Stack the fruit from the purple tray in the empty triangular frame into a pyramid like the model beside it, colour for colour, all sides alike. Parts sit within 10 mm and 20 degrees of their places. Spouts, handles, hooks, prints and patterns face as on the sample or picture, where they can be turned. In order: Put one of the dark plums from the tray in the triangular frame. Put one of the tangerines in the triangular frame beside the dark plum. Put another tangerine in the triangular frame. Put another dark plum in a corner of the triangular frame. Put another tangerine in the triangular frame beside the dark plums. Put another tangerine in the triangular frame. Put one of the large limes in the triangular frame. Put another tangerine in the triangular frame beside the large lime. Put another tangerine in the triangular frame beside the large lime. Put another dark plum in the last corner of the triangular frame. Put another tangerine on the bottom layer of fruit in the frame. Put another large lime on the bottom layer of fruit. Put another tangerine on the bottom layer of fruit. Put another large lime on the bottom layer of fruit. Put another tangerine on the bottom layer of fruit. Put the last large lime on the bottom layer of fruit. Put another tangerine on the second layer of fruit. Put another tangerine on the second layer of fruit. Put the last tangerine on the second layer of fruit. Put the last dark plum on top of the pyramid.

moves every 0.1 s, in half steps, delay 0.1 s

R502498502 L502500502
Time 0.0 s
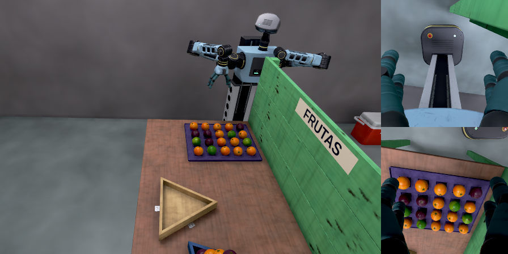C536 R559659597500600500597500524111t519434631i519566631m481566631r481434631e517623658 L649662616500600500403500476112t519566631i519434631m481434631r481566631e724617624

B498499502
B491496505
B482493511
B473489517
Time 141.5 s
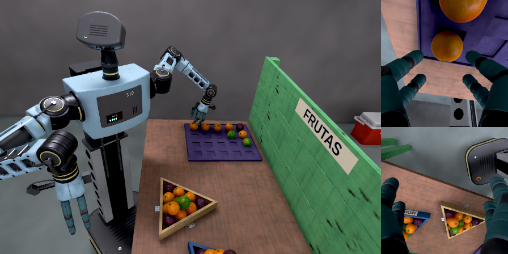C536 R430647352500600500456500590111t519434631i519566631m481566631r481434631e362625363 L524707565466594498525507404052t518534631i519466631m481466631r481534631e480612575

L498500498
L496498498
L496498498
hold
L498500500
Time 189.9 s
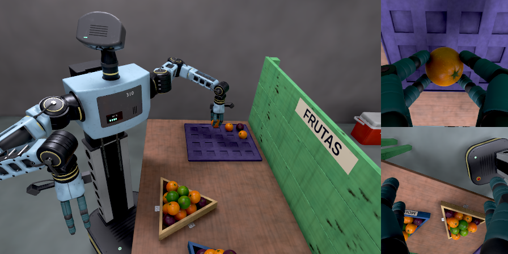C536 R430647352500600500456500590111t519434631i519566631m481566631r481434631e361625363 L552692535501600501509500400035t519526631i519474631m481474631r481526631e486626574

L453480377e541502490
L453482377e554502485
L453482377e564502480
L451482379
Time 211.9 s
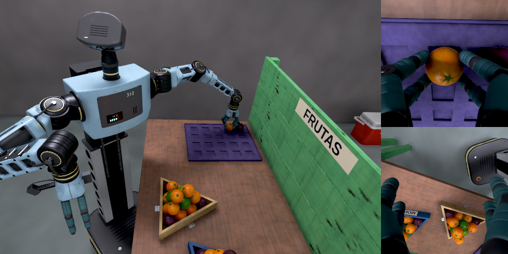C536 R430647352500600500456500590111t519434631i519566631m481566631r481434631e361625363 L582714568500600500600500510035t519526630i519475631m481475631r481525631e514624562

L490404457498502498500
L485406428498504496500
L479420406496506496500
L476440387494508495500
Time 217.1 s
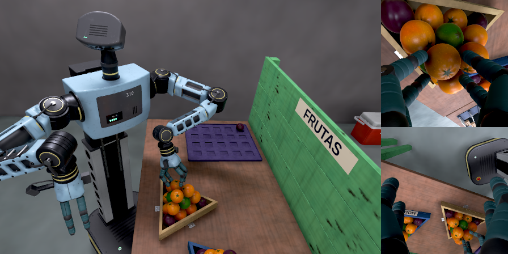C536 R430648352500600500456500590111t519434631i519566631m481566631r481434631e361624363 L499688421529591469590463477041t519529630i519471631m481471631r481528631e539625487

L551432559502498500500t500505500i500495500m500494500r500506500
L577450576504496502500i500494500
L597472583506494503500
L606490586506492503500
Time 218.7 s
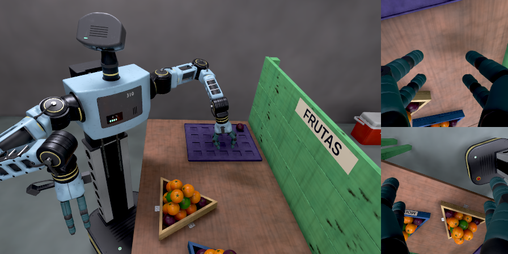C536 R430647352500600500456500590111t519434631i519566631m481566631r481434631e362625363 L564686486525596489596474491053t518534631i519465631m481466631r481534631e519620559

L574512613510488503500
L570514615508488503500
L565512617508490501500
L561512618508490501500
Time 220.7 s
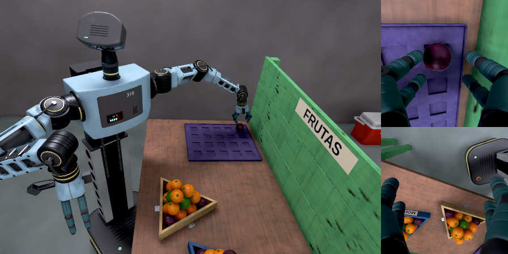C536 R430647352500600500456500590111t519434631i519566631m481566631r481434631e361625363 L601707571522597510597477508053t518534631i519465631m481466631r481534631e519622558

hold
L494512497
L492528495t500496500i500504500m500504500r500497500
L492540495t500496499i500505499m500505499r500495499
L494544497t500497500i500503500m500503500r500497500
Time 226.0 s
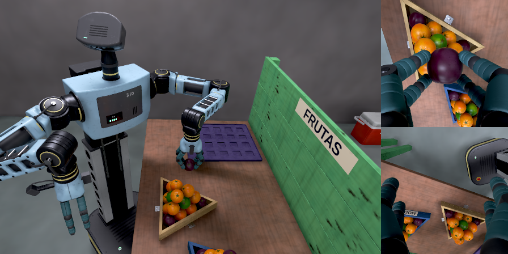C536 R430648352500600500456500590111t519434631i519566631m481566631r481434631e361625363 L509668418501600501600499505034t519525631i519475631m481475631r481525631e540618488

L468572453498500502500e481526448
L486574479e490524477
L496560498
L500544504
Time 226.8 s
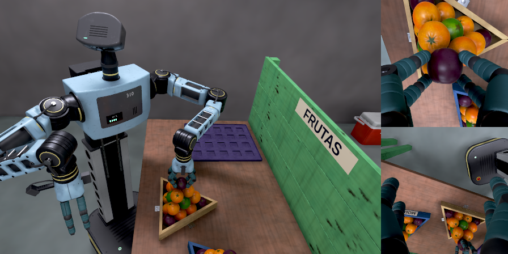C536 R430648352500600500456500590111t519434631i519566631m481566631r481434631e361625363 L505683412500600500600500505034t519525631i519475631m481475631r481525631e537624481

hold
Li501508498m501508498r501491497
hold
L502498504
hold
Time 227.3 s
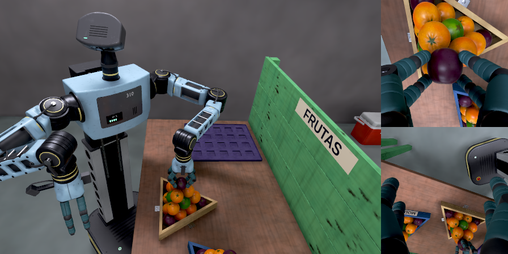C536 R430648352500600500456500590111t519434631i519566631m481566631r481434631e361625363 L505683412500600500600500505034t519525631i519475631m481475631r481525630e537624481

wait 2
L500500504t500496499i501506499m501506499r501493499
Lt500499500i500502500m500502500r500498500
Lt500501500i500499500m500499500r500501500
Lt500503500i500497500m500497500r500503500
Lt500504500i500497500m500497500r500503500
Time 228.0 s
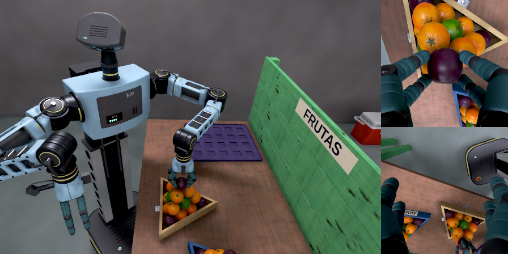C536 R430647352500600500456500590111t519434631i519566631m481566631r481434631e361625363 L505683412500600500600500505036t519526631i519474631m481474631r481527631e537624482

hold
Li500498500m500498500r500501500
Li500498500m500498500r500501500
L500496502
L500480502
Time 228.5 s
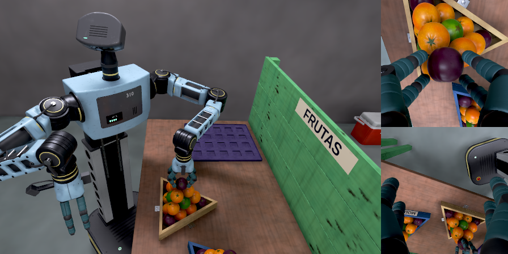C536 R430647352500600500456500590111t519434631i519566631m481566631r481434631e361625363 L505683412500600500600500505043t519530631i519471631m481471631r481529631e537624482

L501460506
L508438519
L517424536t500506500i500494500m500494500r500506500
L528424561t500513500i500487500m500487500r500514500
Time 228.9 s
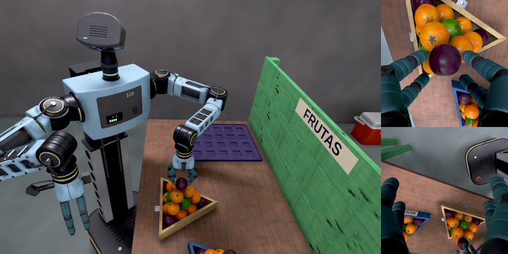C536 R430648352500600500456500590111t519434631i519566631m481566631r481434631e361625363 L505675414500600500600500505044t519530631i519470631m481470631r481530631e539620484

L538436582t500512500
L547450599r500508500
L550462605
L548472605
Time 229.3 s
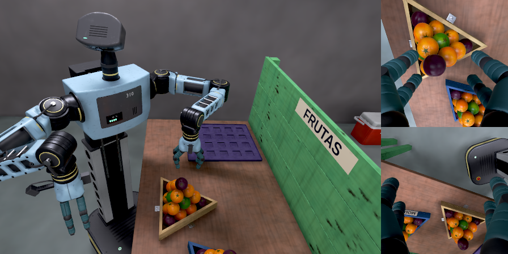C536 R430647352500600500456500590111t519434631i519566631m481566631r481434631e361625363 L512664428500600499600500505068t519542631i519458631m481458631r481542631e542617501

L545478597
L535486580
L527490559
L515496534
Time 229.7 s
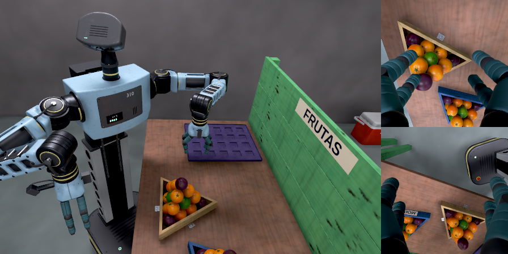C536 R430647352500600500456500590111t519434631i519566631m481566631r481434631e361625363 L520661444500600499600500505069t519543631i519458631m481458631r481542631e542616518

L507498515
hold
hold
hold
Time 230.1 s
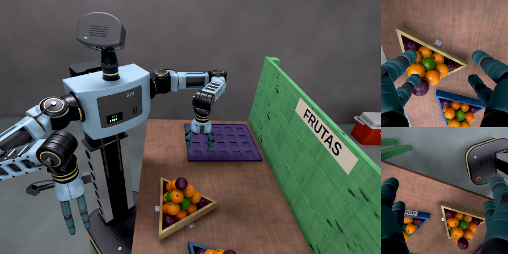C536 R430647352500600500456500590111t519434631i519566631m481566631r481434631e361625363 L521661446500600500600500505069t519543631i519458631m481458631r481542631e541616519

hold
hold
hold
hold
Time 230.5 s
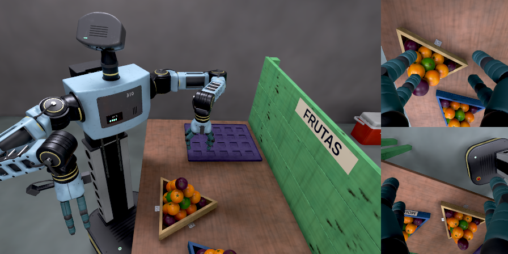C536 R430647352500600500456500590111t519434631i519566631m481566631r481434631e361625363 L521661446500600500600500505069t519543631i519458631m481458631r481542631e541616519

hold
hold
hold
hold
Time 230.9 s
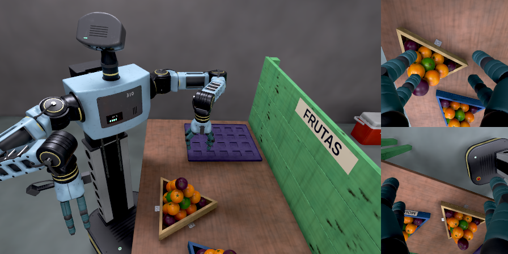C536 R430647352500600500456500590111t519434631i519566631m481566631r481434631e361625363 L521661446500600500600500505069t519543631i519458631m481458631r481542631e541616519

done
